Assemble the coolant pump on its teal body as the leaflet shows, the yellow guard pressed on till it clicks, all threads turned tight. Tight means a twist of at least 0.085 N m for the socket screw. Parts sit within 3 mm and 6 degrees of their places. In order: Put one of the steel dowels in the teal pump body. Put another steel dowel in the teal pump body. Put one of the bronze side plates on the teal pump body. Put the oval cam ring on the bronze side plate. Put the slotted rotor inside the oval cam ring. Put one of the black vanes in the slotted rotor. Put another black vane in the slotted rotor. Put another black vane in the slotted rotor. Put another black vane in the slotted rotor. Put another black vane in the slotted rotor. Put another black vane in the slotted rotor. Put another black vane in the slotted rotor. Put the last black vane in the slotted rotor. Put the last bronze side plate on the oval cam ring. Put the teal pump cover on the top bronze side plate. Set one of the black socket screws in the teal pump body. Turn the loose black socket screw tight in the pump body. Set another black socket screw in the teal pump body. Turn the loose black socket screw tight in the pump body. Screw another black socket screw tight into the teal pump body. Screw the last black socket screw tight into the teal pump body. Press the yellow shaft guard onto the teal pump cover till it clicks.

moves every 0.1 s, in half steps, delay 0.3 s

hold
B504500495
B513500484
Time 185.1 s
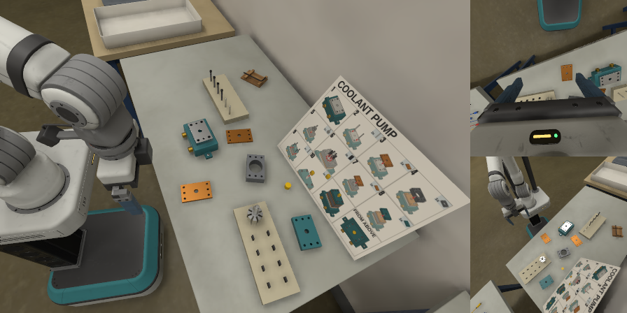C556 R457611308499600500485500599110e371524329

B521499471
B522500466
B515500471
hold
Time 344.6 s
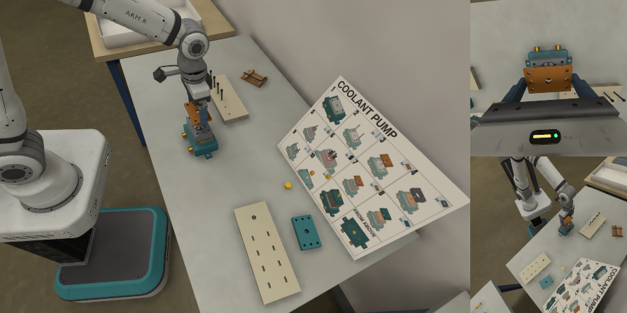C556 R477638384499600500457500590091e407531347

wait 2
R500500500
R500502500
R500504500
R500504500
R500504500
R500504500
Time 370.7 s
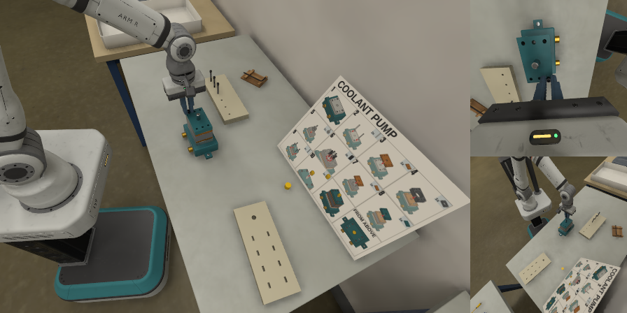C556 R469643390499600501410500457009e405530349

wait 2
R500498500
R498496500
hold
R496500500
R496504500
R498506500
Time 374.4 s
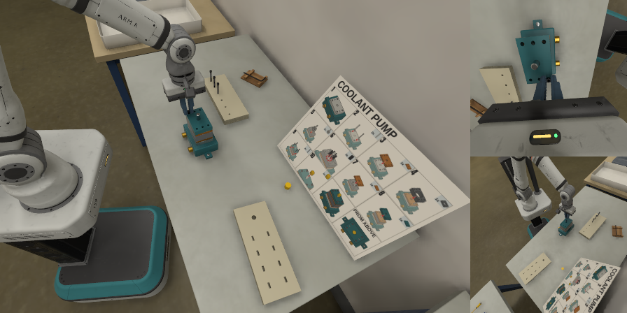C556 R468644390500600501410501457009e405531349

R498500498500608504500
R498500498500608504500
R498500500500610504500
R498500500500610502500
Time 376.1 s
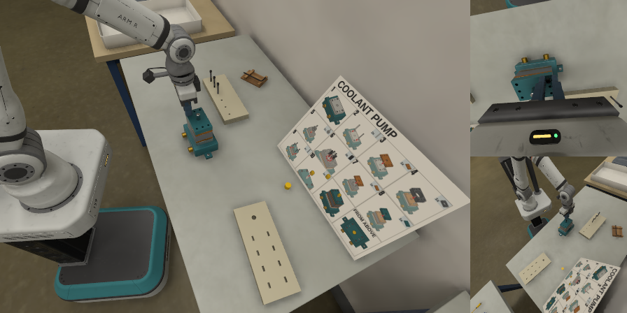C556 R468644390500600501464499593013e405530349

R482502500
R490502486
R506500474
R524500484
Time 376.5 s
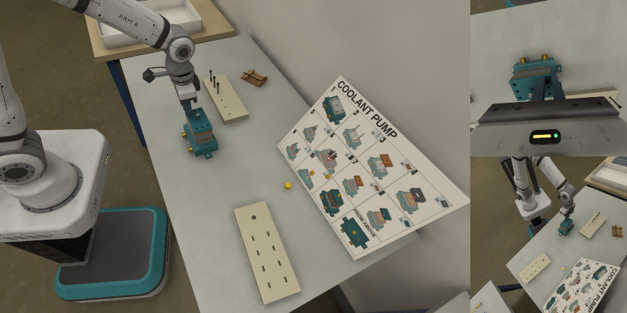C556 R467645391500600501464499593014e405531349

R534500502
R530498518
R506500522
R478498512
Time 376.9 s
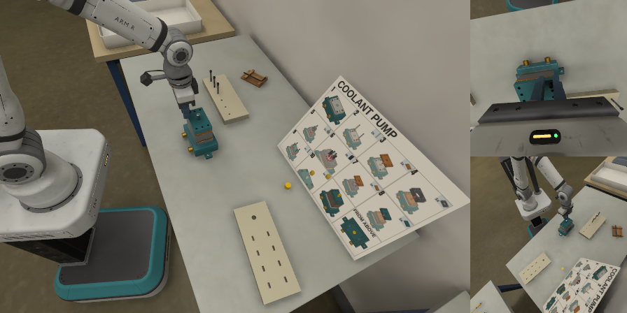C556 R467645388499600502463498593015e405530348

R466498498
R476498484
R498500476
R522500486
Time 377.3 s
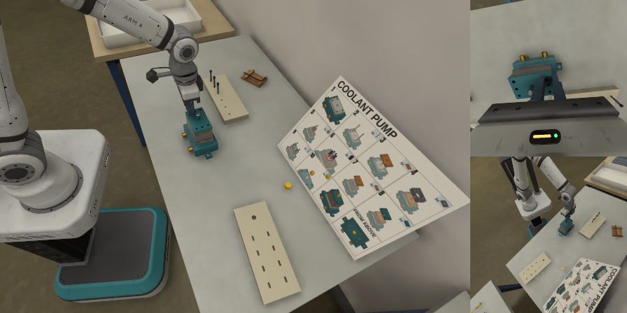C556 R469645391500600501463499593015e406531350

R534500504
R532500520500502498500
R516500526
R480500514
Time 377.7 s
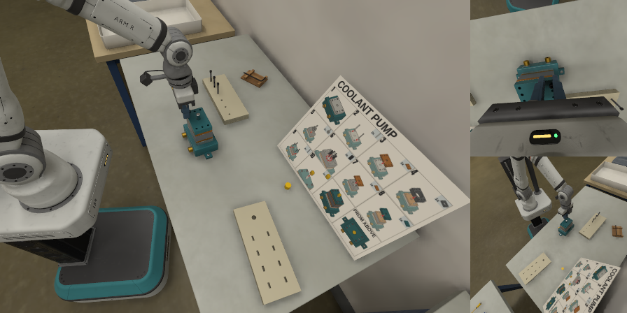C556 R467645388499600501463498593015e405530348

R464500498
R476498484
R498498476
R522500484
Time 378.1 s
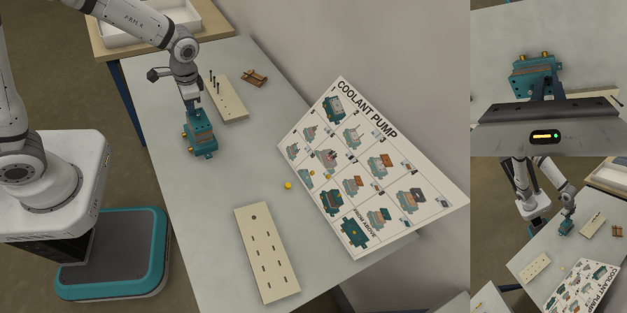C556 R469645391500600501464499593015e406531350

R534502502
R530502518
R504500522
R476498512
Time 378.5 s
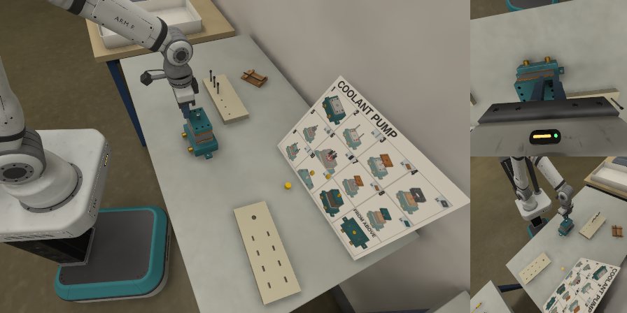C556 R467645388499600502464498593016e405530348

R466500498
R476500484
R498500476
R522500486
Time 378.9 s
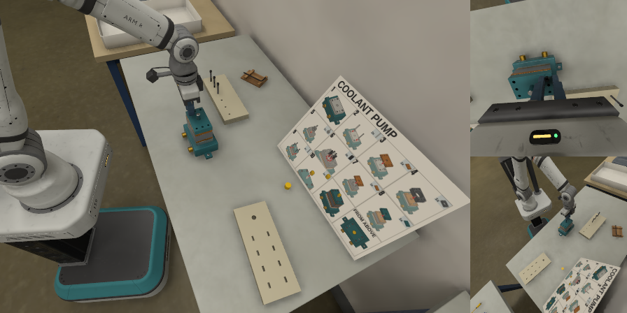C556 R469645391500600501464499593015e406531350

R534500502
R532500518
R508500524
R478498512
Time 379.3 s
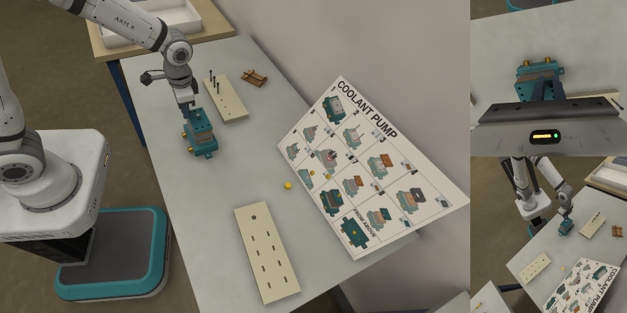C556 R467645388499600502464498593015e405530348

R466500496
R476500484
R496500476
R522500486
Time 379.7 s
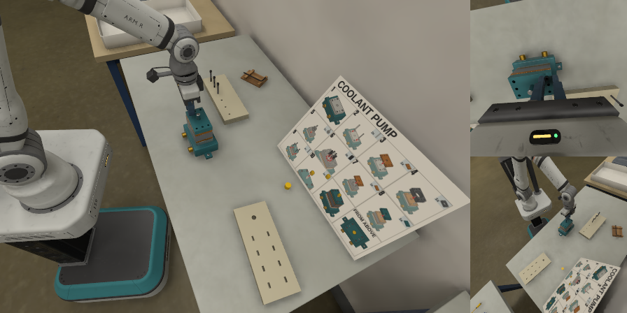C556 R469645391500600501464499593015e406531350

R534500502
R532500520
R508500524
R478498512
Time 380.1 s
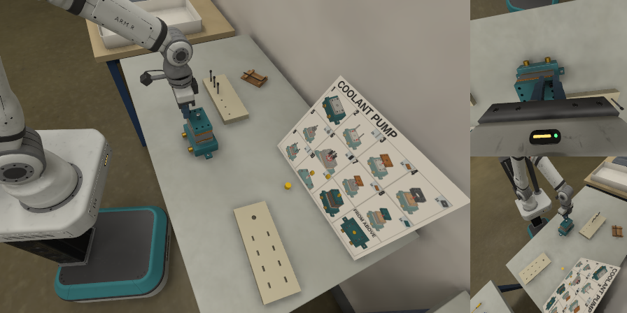C556 R467645388499600501464498593015e405530348

R466500496
R476500484
R496500476
R522500486
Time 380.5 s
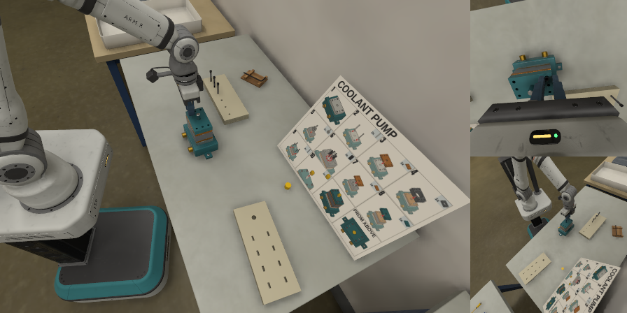C556 R469645391500600501464499593015e406531350

R536500502
R534500522
R518500528
R480498512
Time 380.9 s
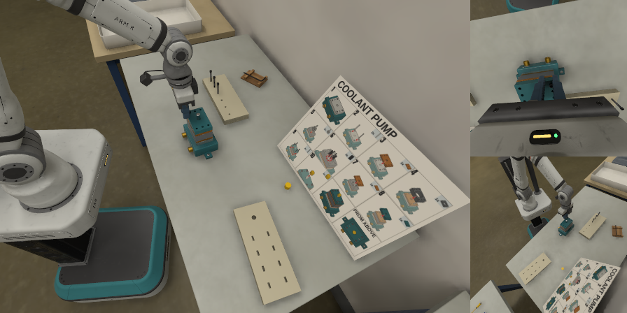C556 R466645388499600501464498593015e405530348

R464500498
R476500484
R496500476
R522500486
